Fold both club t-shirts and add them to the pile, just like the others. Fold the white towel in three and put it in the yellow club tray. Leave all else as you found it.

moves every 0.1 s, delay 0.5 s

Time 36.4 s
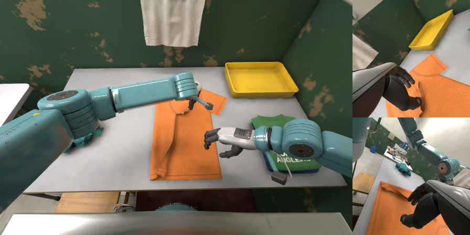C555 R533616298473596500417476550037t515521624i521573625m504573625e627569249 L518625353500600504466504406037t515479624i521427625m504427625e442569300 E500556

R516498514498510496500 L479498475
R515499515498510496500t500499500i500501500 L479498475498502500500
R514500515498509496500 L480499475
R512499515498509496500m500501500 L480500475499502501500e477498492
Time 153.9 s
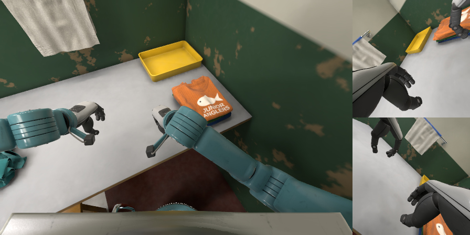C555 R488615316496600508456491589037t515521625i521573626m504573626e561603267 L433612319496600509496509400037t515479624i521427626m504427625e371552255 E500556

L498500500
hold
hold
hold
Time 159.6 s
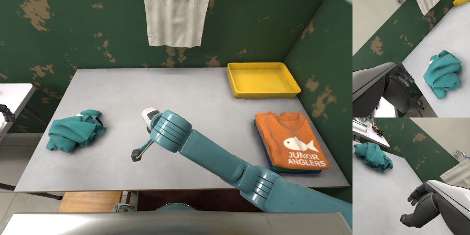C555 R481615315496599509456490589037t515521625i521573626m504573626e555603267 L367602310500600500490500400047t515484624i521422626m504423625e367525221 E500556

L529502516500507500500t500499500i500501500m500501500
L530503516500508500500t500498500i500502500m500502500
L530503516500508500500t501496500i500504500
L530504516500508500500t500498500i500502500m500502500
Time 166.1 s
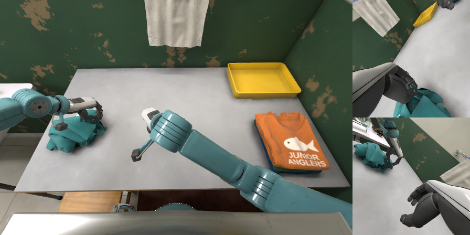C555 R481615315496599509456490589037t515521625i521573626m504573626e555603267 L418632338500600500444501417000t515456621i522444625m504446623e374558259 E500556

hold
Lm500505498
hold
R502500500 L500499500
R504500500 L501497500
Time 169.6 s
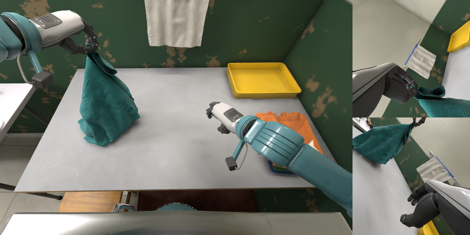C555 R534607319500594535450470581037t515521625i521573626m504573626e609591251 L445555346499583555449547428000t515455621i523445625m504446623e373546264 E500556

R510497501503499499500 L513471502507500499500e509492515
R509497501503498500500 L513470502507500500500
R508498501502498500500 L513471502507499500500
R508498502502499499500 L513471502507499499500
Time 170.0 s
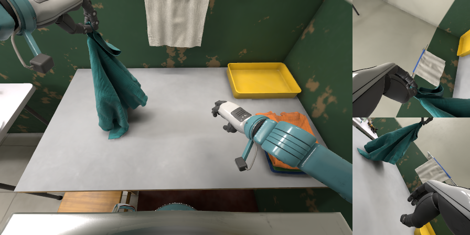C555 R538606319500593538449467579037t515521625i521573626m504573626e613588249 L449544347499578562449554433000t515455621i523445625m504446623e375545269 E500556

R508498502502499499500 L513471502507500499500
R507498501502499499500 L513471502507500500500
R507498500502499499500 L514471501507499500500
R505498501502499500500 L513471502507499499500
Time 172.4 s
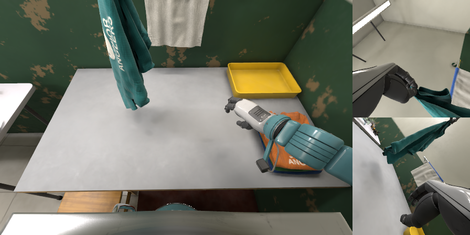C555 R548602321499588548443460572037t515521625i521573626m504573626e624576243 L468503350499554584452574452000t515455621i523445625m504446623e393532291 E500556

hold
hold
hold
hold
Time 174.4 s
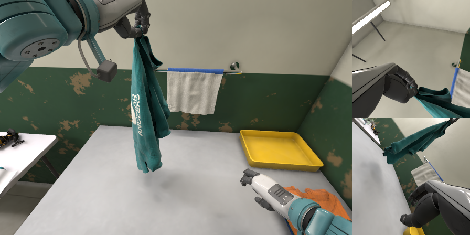C535 R556610311504588548450460577037t515521625i521573626m504573626e625583226 L480510348508554584447574457000t515455621i523445625m504446623e400539297 E506536

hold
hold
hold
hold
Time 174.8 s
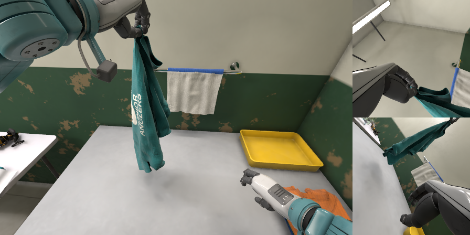C535 R556610311504588548450460577037t515521625i521573626m504573626e625583226 L480510348508554584447574457000t515455621i523445625m504446623e400539297 E506536

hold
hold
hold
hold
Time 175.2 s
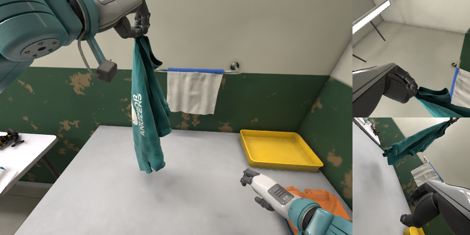C535 R556610311504588548450460577037t515521625i521573626m504573626e625583226 L480510348508554584447574457000t515455621i523445625m504446623e400539297 E506536

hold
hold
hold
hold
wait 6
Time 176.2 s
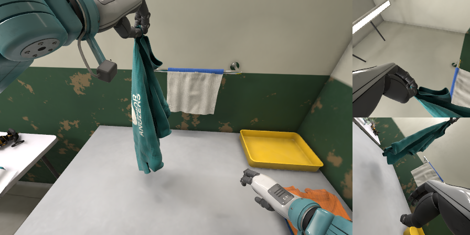C535 R556610311504588548450460577037t515521625i521573626m504573626e625583226 L480510348508554584447574457000t515455621i523445625m504446623e400539297 E506536

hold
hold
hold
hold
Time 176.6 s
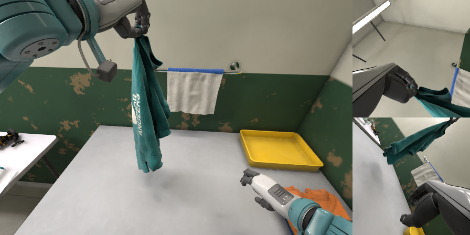C535 R556610311504588548450460577037t515521625i521573626m504573626e625583226 L480510348508554584447574457000t515455621i523445625m504446623e400539297 E506536

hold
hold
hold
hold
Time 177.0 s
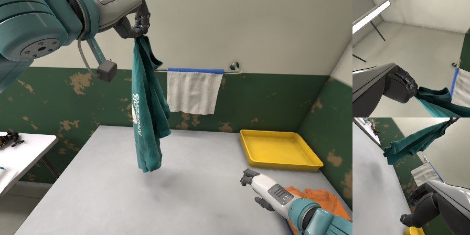C535 R556610311504588548450460577037t515521625i521573626m504573626e625583226 L480510348508554584447574457000t515455621i523445625m504446623e400539297 E506536

R500499501500500501500
R500499502499500502500
R499497503499501504500
R499495505499501506500
R499494507498502509500
R498494508497502511500e502495504
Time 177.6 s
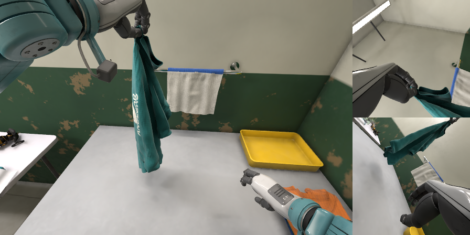C535 R556609311504588548450460577037t515521625i521573626m504573626e625583226 L480510348508554584447574457000t515455621i523445625m504446623e400539297 E506536

R497493509496502513500e502496505
R497491510497502514500m500501500
R496491510497502514500
R495492510496502514500
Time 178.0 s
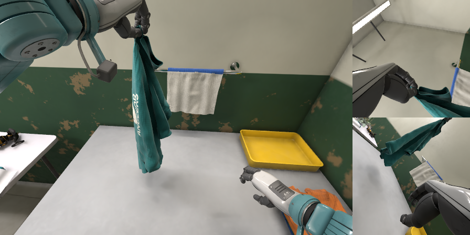C535 R556608313498589546454458579037t515521625i521573626m504573626e625583226 L480510348508554584447574457000t515455621i523445625m504446623e400539297 E506536

R494492510496502514500
R494492510497502514500t500499500
R493492510497502514500
R493493510496503514500
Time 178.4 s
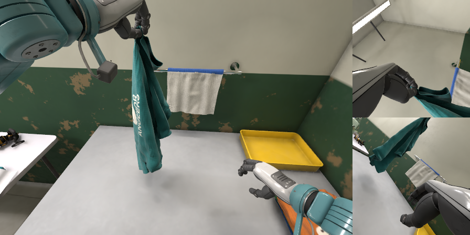C535 R554604317480589541467454583037t515521625i521573626m504573626e625582229 L480510349508554584447574457000t515455621i523445625m504446623e400539297 E506536

R492493509497503514500
R492493509497502514500i500501500
R491493509497502514500
R491492510497502514500
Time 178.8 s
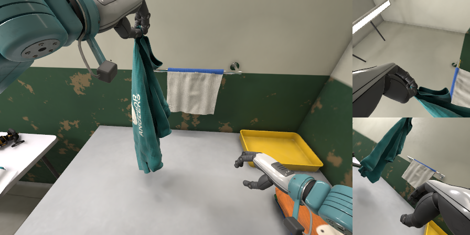C535 R550601322463585537479453586038t515520625i521573626m504573626e623584231 L480510349508554584447574457000t515455621i523445625m504446623e400539297 E506536

R490493509496502514500
R490493508496502514500
R490494508497503514500
R489494508497503514500
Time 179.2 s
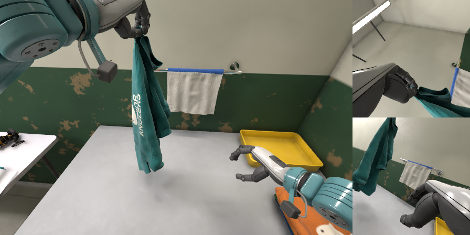C535 R547598325449579535490455589038t515520625i521573626m504573626e621587233 L480510349508554584447574457000t515455621i523445625m504446623e400539297 E506536

R489494508496501514500
R488493509496500513500
R487493509496500513500
R486494509495500514500
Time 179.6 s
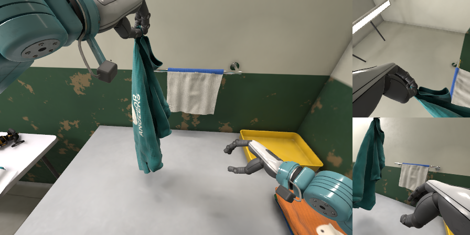C535 R541594329433567532504460591039t515520625i521574626m504573626e615593236 L480510349508554584447574457000t515455621i523445625m504446623e400539297 E506536

R486495508495499514500
R485494509495499514500
R484494509496499514500
R482495509496499514500
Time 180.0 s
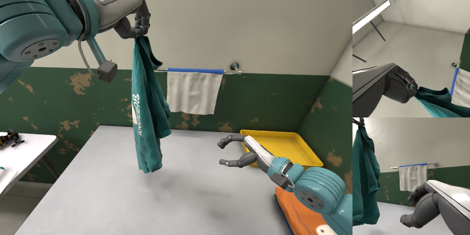C535 R535591333421554529512467594039t515520625i521574626m504573626e610597240 L480510349508554584447574457000t515455621i523445625m504446623e400539297 E506536

R482495509495499514500
R481494509495499513500
R481495509495500513500
R480495509496500514500
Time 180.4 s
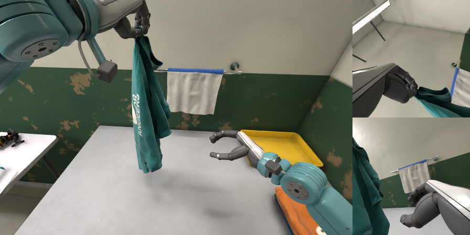C535 R529588336412540525516476596039t515520625i521574626m504573626e606600243 L480510349508554584447574457000t515455621i523445625m504446623e400539297 E506536

R481495508496499513500
R482496507496499511500
R485497506497500510500
R488497504497500508500
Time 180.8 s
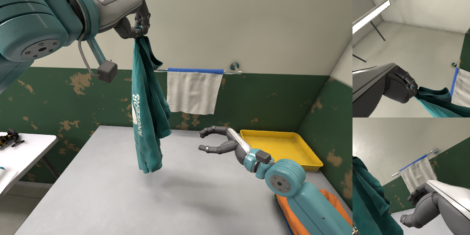C535 R521585340405523521518487597039t515520625i521574626m504573626e598604247 L480510349508554584447574457000t515455621i523445625m504446623e400539297 E506536

R492498503498500505500
R495498502499500503500
R498500501
hold
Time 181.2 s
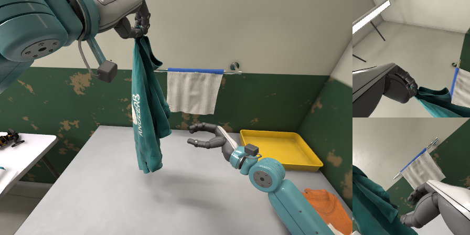C535 R513582343402507519519496598039t515520625i521574626m504573626e589607250 L480510349508554584447574457000t515455621i523445625m504446623e400539297 E506536

hold
R497500501
R493500502
R488500503
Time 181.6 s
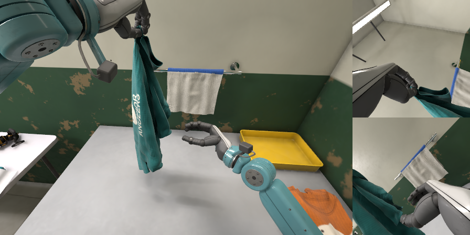C535 R510581344402500519519500598039t515520625i521574626m504573626e584608251 L480510348508554584447574457000t515455621i523445625m504446623e400539297 E506536

R485500504
R484500504
R485500504i500499500
R485500504
R484500504
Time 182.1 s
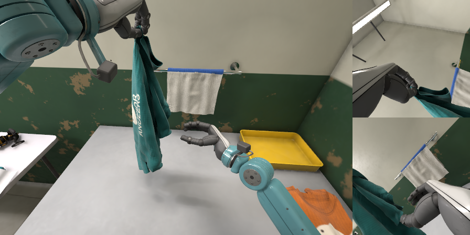C535 R508581345402500519519500598039t515520625i521574626m504573626e582609252 L480510349508554584447574457000t515455621i523445625m504446623e400539297 E506536

R484501504
R485500503
R488500503
R491500502
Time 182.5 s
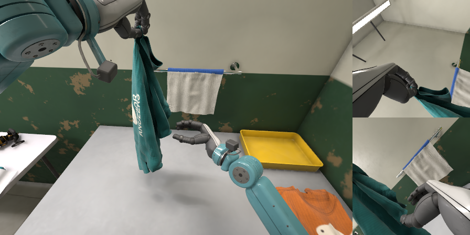C535 R502581346402500519519500598039t515520625i521574626m504573626e576609254 L480510349508554584447574457000t515455621i523445625m504446623e400539297 E506536

R495500501
hold
hold
Rt500503500i500497500m500497500
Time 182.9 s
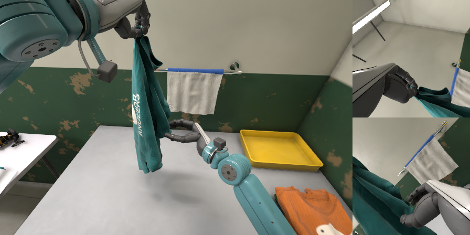C535 R495582348402500519519500598038t515520625i521573626m504573626e570610256 L480510349508554584447574457000t515455621i523445625m504446623e400539297 E506536

Rt500504499i500496499m500498499
Rt501509499i500493499m500496499
Rt500501500i500498500m500499500
Rt500505499i500496499m500498499
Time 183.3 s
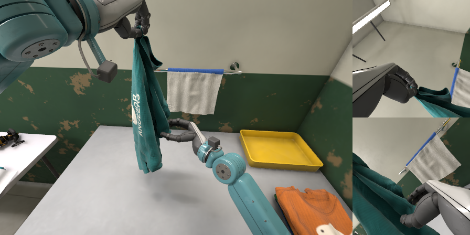C535 R492582349402500519519500598038t515520625i521573626m504573626e567610256 L480510348508554584447574457000t515455621i523445625m504446623e400539297 E506536

Rt500499500i500499500m500499500
Rt500503500i500497500
Rt501510498i500494499m500497500
Rt500499501i500501501m500499501
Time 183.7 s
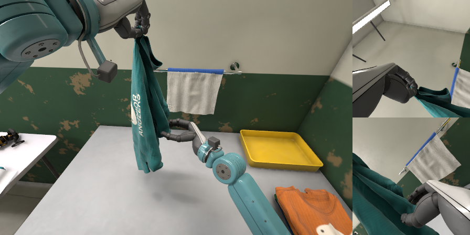C535 R493582349402500519519500598031t515524624i521569625m504571625e567610256 L480510349508554584447574457000t515455621i523445625m504446623e400539297 E506536

Rt500501500i500499500m500499500
Rt500503499i500497499m500498499
Rt501513496i500490497m500495498
Rt502519494i500487496m500493498
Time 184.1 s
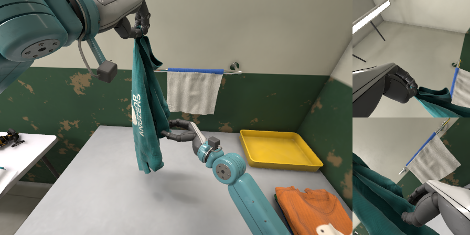C535 R493582349402500519519500598025t515527624i521566625m504569625e567610256 L480510349508554584447574457000t515455621i523445625m504446623e400539297 E506536

Rt502519493i499488496m500493498
Rt501514495i499491497m500494499
Rt501513495i499490497m500495499
Rt502514494i500488496
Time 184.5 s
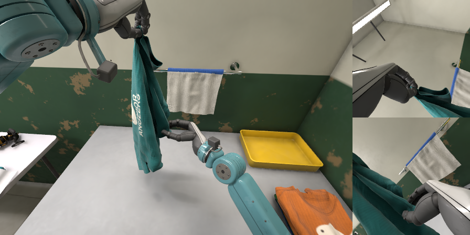C535 R493582349402500519519500598018t516532623i521562624m504567624e567610256 L480510349508554584447574457000t515455621i523445625m504446623e400539297 E506536

Rt502515494i500486495m500496499
Rt502516494m500496499
Ri499485494
Rt502516493m500495499
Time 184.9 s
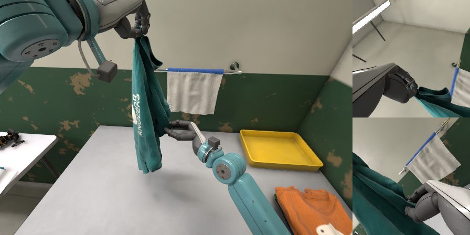C535 R493582349402500519519500598000t516542621i520556623m504559623e567610256 L480510349508554584447574457000t515455621i523445625m504446623e400539297 E506536

Rt502516493i498483494
hold
Rt502517492i498483493m501495498
Rt503518492i499482493m501494498
hold
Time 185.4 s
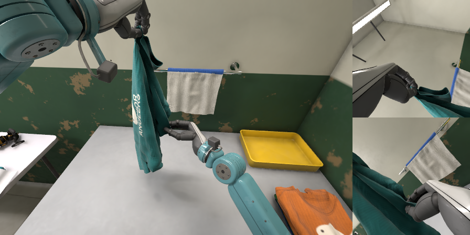C535 R493582349402500519519500598000t516544621i522557624m504557623e567610256 L480510349508554584447574457000t515455621i523445625m504446623e400539297 E506536

Rt504519492
Ri503482492
Rt505520491m500494497
Rt504520491i501481492
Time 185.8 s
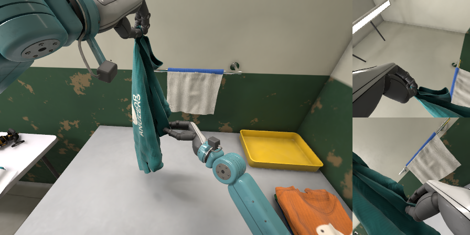C535 R493582349402500519519500598000t515543621i520556625m504556623e567610256 L480510349508554584447574457000t515455621i523445625m504446623e400539297 E506536

Ri495485493
Ri494487494
Rt504519491
Ri499485493m500493497
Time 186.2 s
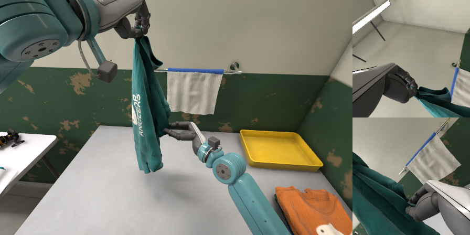C535 R493582349402500519519500598000t514543622i519556626m505555624e567610256 L480510349508554584447574457000t515455621i523445625m504446623e400539297 E506536

hold
hold
hold
hold
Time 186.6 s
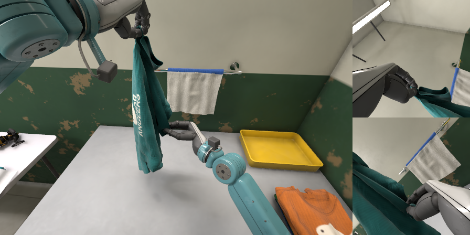C535 R493582349402500519519500598000t512544621i520552624m504556624e567610256 L480510349508554584447574457000t515455621i523445625m504446623e400539297 E506536

hold
hold
hold
hold
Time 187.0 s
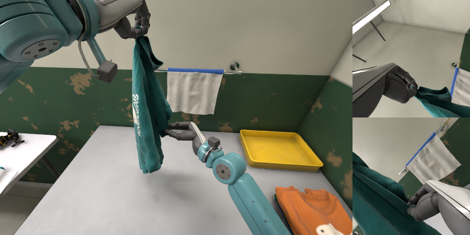C535 R493581349402500519519500598000t509544621i517553624m503557624e567610256 L480510349508554584447574457000t515455621i523445625m504446623e400539297 E506536

hold
hold
R501500500501500500500
R502499500502500499500
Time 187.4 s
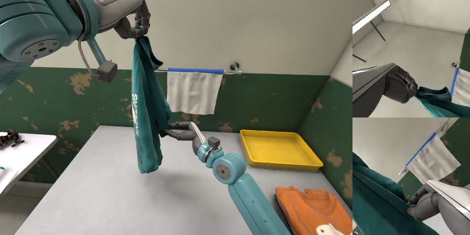C535 R493582349402500519519500598000t509544621i517553624m503557624e567610256 L480510349508554584447574457000t515455621i523445625m504446623e400539297 E506536

R503498500503500498500 L499499500
R504497499504500498500 L497499500
R506496499505500497500 L496500500
R508494498506500496500 L496501500
R510493498507500495500 L496500500499499500500
R512492498509501494500 L495500500
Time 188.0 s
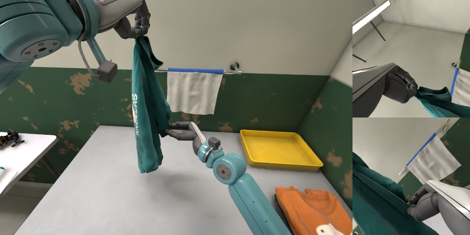C535 R493581349402501519519499598000t509544621i517553624m503557624e568610257 L480510349508554584447574457000t515455621i523445625m504446623e400539297 E506536

R513490497510501494500 L493500501
R513489496511500493500 L492501501
R514489497512500492500 L493502500499500500500
R515488497513501492500 L494502500
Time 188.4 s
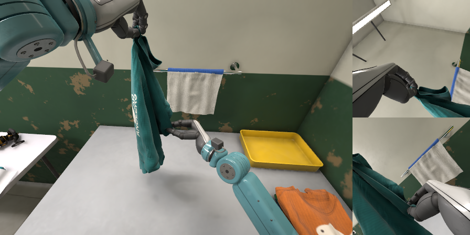C535 R495580348402504519519491598000t509544621i517553624m503557624e572609257 L478510349508554584447574457000t515455621i523445625m504446623e399540296 E506536

R514487496513501492500 L493502501
R513487496513500492500 L493502501499500500500
R512487497512500492500 L493502501
R512488497512500492500 L493502501
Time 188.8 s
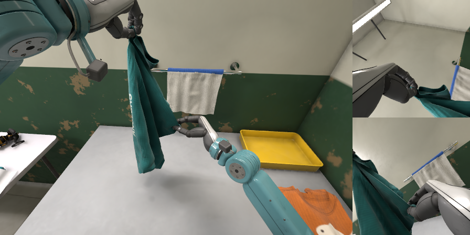C535 R501576347403510521518475595000t509544621i517553624m503557624e579607258 L475510349507555583448573456000t515455621i523445625m504446623e397540295 E506536

R511487496513500492500 L494503500
R511487496513501492500 L494503500499500500500
R510487497512501492500 L494503501
R509486496512500492500 L495503501
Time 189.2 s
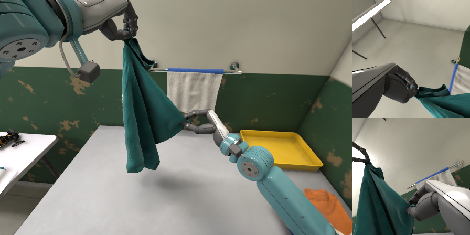C535 R507571346405517525515455588000t509544621i517553624m503557624e589602259 L473512349507556583448573455000t515455621i523445625m504446623e394541293 E506536

R509486497513500492500 L496503500499500500500
R508487497513501492500 L496503500
R507486497513500492500 L495503500
R506485497512499492500 L495504500499500500500
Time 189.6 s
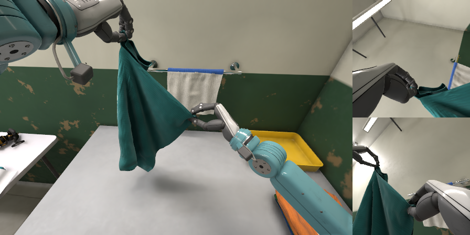C535 R512566344408524530510438578000t509544621i517553624m503557624e598596260 L470513349507557582448572455000t515455621i523445625m504446623e392541291 E506536

R506485497512499491500 L496505501
R505485497512498491500 L497505501498501500500
R505485497512498491500 L496506500
R506484497511498491500 L496507500499501499500
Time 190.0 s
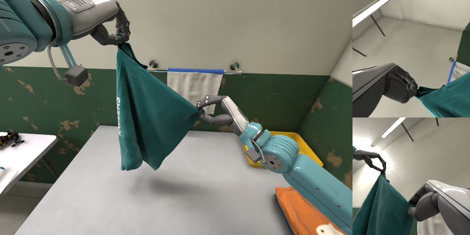C535 R516560343412529537501422563000t509544621i517552624m503557624e607587262 L468514349507558581448572454000t515455621i523445625m504446623e389542289 E506536

R505484496511498491500 L496507500498501499500
R505483496512498491500 L496508501498501500500
R505483496512498491500 L497509501499501500500
R505484496511498491500 L497509500499501500500
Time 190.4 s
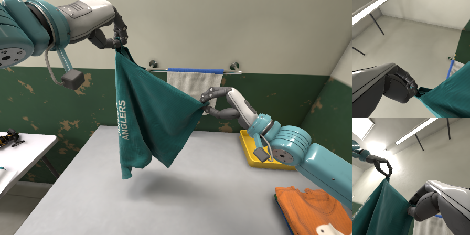C535 R518554342414532540490414550000t509544621i517552624m503557624e613578264 L466516350508559580447571453000t515455621i523445625m504446623e388543288 E506536

R503490497 L498505500
R501497499502499498500
hold
hold
